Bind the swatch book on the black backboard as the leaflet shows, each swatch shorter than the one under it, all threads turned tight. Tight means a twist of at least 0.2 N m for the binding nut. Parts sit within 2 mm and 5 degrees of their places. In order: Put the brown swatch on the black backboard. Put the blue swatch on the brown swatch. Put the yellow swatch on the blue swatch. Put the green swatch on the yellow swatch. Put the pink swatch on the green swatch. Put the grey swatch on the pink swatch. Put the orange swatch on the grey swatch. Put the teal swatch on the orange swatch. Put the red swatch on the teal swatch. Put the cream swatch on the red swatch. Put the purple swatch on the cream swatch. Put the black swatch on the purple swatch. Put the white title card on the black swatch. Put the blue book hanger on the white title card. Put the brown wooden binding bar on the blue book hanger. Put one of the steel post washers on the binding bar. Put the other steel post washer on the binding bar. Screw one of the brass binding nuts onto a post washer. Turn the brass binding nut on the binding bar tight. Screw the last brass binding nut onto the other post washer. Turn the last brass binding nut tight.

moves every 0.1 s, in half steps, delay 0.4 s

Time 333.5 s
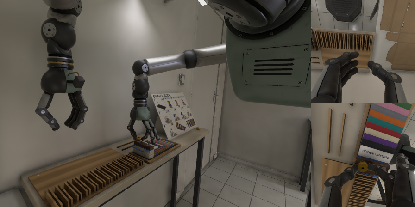C508 R482560422500600500592500461018t500480644i523585643m500516646r477577645e542465455 L435527353501600500438501422021t500520644i523481647m500481647r477482646e451432285

R504500502500590500500
R504498502500590500500
R503500501500590500500
R504500499500588500500
R504500499499590498500
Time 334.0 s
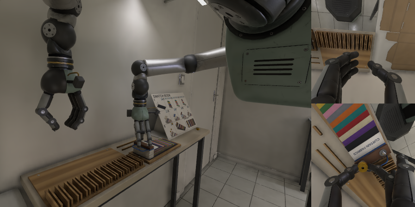C508 R481560422501600500531500405018t500480644i523585643m500517646r477577645e542471455 L435527353501600500438501422021t500520644i523481647m500481647r477482646e451432285

R504498499499590498500
R503498498502588499500
R502500499502588499500
R502498499500590500500
R503498498500590500500
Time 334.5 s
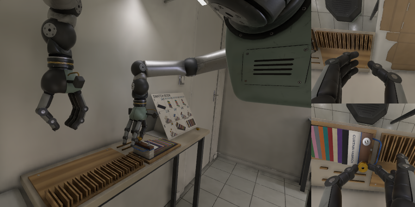C508 R481560422501600499448500415018t500481644i523585643m500517646r477577645e543475455 L435527353501600500438501422021t500520644i523481647m500481647r477482646e451432285

R502498499500590500500
R502498499500590500500
R502498499500592500500
R503498501500582500500
R503498501500548500500
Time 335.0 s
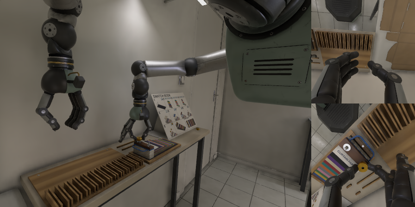C508 R481560422501600499402501482018t500480644i523585643m500517646r477577645e543475455 L435527353501600500438501422021t500520644i523481647m500481647r477482646e451432285

hold
R502498499500502500500
hold
hold
R503498501500498500500t500517493m500476489e494484499
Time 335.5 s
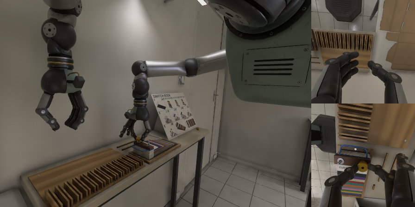C508 R481560422500600499411500545018t500480644i523585643m500516646r477577645e544475455 L435527353501600500438501422021t500520644i523481647m500481647r477482646e451432285

R503498501502496499500t500505499m500492498e493478497
R504498499502496499500t500499500m500500501e492484496
R504498499500496500500m500501500e493486497
R504496499500494500500t500499499e497484499
R503494501500486500500m500500499e493476497
R502494499498448501500t500497500m500502499e491458497
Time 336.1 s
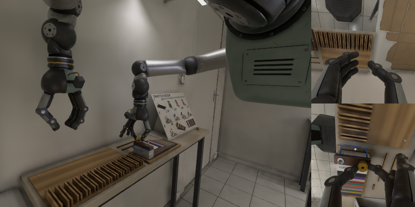C508 R481560422500600500410500544019t500480644i523585643m500517646r477577645e543473455 L435527353501600500438501422021t500520644i523481647m500481647r477482646e451432285

R503496498498408501500t500497500
R503496498501390502500t500497500e490464492
R504498499501384502500i500504497m500502500r500506497
R503498501500384500500t500499500i500509494m500502500r500513493
R503498501500382500500i500510493r500514492
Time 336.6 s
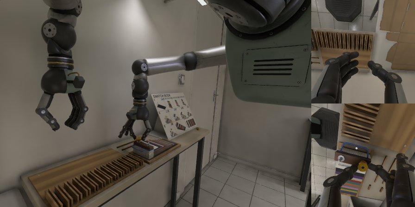C508 R481560421500600500403500525025t500478644i523585643m500520646r477577645e542466455 L435527353501600500438501422021t500520644i523481647m500481647r477482646e451432285

R503498501498386501500t500500501i500511492r500517490e492466491
R504498499498384501500i500509493m500501501r500514491
R504498499500384500500i500508494
R504500499500384500500r500505496
R503498501499386503500i500503497e489468481
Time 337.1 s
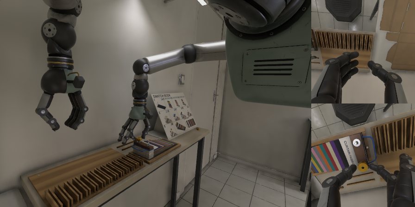C508 R481559421500600500432500427030t500475644i523591638m500523646r477587640e540457453 L435527353501600500438501422021t500520644i523481647m500481647r477482646e451432285

R503498501499386503500
R504498502500384500500
R503498501500386500500i500504497r500501499
R503498501498384501500e489466473
R504498499498386501500i500503497
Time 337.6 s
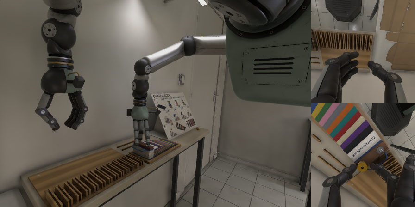C508 R481559421500600500534500406031t500475645i523601631m500524647r477602630e538448450 L435527353501600500438501422021t500520644i523481647m500481647r477482646e451432285

R504498499499388503500i500501499r500502498
R503498501499390503500e493484483
R501498502500392500500e496500493
R503498501500392500500e496506498
R503498501498390501500e498506501
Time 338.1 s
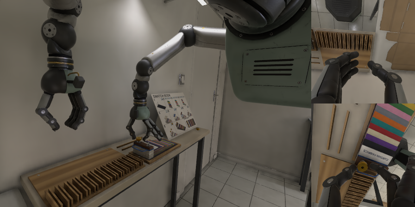C508 R481559421500600500599500488031t500475645i523603629m500524647r477601631e535438444 L435527353501600500438501422021t500520644i523481647m500481647r477482646e451432285

R503498501498390501500e498502497
R503500501501390502500e497502495
R503498501501390502500e499502498
R502498499498388501500
R503498501498386501500
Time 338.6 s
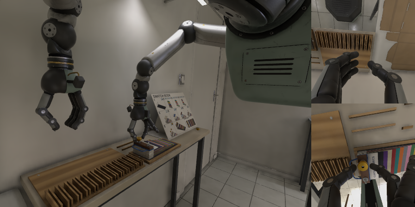C508 R481559421500600500560500580031t500475645i523603629m500524647r477601631e535436442 L435527353501600500438501422021t500520644i523481647m500481647r477482646e451432285

R503498501500416500500
R504498499500464500500
hold
hold
Rt500501500m500499500r500502498
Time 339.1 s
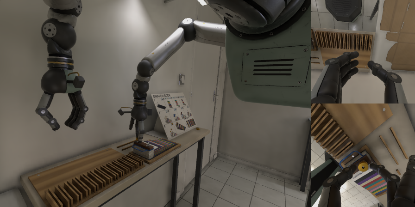C508 R481559421500600500459500591031t500475645i523603629m500524647r477601631e534433439 L435527353501600500438501422021t500520644i523481647m500481647r477482646e451432285

R503500501t500504500m500495500
R503504501t500505500m500494500
R501504502t500505500m500494500r500502498
Rt500505500m500495500
R503498501500504500500t500506498i500498501m500491497r500501499
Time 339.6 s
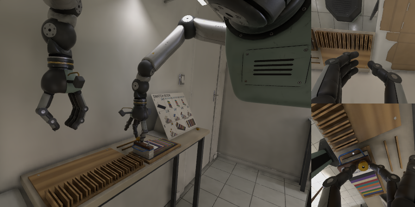C508 R481559421500600500445500583031t500475645i523603629m500524647r477601631e533432437 L435527353501600500438501422021t500520644i523481647m500481647r477482646e451432285

R503498501500512500500t500514494i500495505m500478490r500499501
R503500501500536500500t500521490i500494505m500469483r500496503
R503498501500566500500t500518492i500494505m500472486r500493505
R503498501500584500500t500520492i500494505m500471486r500493505
R503498501503588501500t500521491i500494505m500469484r500493505
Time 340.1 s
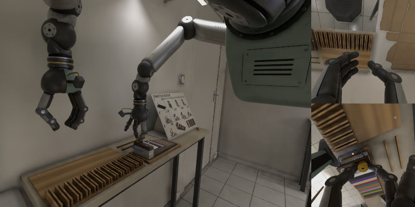C508 R481560422500600500446500584022t500479645i523602629m500519647r477600632e533433437 L435527353501600500438501422021t500520644i523481647m500481647r477482646e451432285

R503496501502588499500i500493505r500493504
R503496501500588500500i500493505r500493504
R503498501500588500500i500496503r500493504
R503496501501590502500i500496502r500493504
R503496501501590502500i500499501r500493504
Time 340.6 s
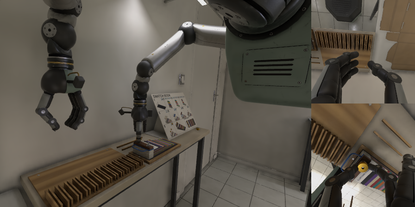C508 R481560422500600500503500600019t500481644i523595636m500517646r477592637e535438443 L435527353501600500438501422021t500520644i523481647m500481647r477482646e451432285

R503498501500590500500
R503496501500590500500i500498501m500469485
R503496501500590500500i500499500
R503498501500588500500
R503496501502588499500i500498501
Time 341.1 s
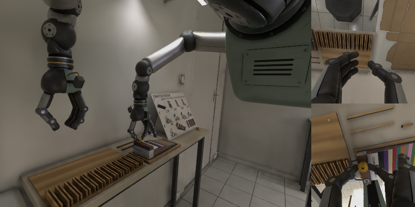C508 R481560422500600500577500564019t500481644i523587641m500517646r477582644e537445449 L435527353501600500438501422021t500520644i523481647m500481647r477482646e451432285

R503496501500590500500t500520492i500496502m500470485
R502498499500588500500
R503496501500588500500t500519492i500496502m500471486
R503496498500588500500t500518492i500497501
R503498498500588500500t500518493i500497501m500472487
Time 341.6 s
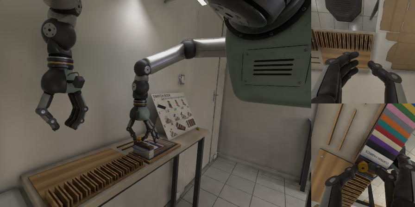C508 R481560422500600501599500484019t500481644i523586641m500517647r477579645e539453452 L435527353501600500438501422021t500520644i523481647m500481647r477482646e451432285

R503496501502588499500i500497501
R503496501502590499500i500498501
R503498498500588500500
R503498501500588500500
R503496501500588500500t500517493m500474488
